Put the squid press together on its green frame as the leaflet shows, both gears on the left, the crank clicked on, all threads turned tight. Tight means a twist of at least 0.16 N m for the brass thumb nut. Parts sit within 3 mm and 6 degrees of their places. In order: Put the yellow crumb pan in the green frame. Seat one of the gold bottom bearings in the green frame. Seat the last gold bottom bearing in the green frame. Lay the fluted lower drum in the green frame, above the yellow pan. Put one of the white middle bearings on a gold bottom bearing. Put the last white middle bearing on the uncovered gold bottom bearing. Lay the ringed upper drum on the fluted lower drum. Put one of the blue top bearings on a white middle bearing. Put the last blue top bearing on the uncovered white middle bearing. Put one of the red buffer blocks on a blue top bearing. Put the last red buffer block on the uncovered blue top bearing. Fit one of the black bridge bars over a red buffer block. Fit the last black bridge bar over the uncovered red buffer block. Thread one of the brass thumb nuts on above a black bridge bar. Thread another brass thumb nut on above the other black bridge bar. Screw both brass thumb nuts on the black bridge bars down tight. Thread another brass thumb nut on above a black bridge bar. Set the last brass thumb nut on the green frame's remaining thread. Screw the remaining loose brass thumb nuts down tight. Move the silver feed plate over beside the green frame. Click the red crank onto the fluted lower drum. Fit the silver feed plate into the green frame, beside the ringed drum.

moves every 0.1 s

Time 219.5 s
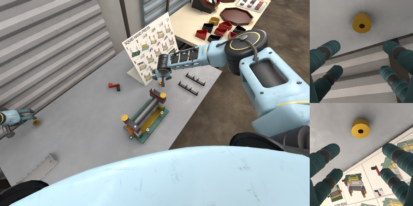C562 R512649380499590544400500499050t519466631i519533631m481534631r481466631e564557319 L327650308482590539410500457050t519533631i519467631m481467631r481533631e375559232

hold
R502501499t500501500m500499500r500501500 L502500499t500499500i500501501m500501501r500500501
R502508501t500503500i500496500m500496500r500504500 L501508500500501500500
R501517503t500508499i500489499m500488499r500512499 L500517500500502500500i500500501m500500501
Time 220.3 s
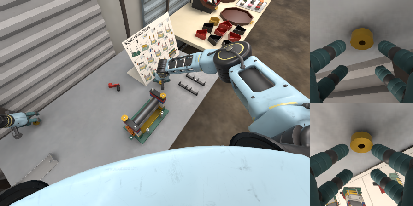C562 R512660382500590543400501498029t519476630i519521630m481522630r481478629e560564318 L327660309484590540408501461034t519526630i519476630m481476630r481525630e377566238

R501514502m500509502r500491502 L501514501500501501500
R501507500 Lt500503501i500495501m500495501r500505501
hold
Rt500506500i500495500m500495500r500505500 Lt500494500i500504501m500504501r500496501
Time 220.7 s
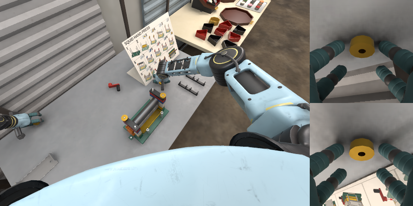C562 R512663383500590543400501498041t519472631i519528631m481528631r481472631e557567317 L327663310483590540408500461040t518528631i519472631m481472631r481528631e378569241

Ri500495500m500495500r500505500 Lt500495500
Ri500495500 Lt500495500
Rt500506500i500495500m500495500r500504500 Lt500495500i500505500m500505500r500495500
Rt500506500i500495500m500495500r500504500 Lt500495500i500506500m500506500r500494500
